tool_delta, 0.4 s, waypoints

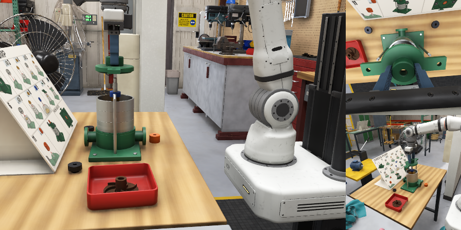R -149 72 850, 0 100 1, -15 -1 99, 46. Camera 319, 1 25 97, 100 -3 0

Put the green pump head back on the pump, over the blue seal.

R500501518500500500490
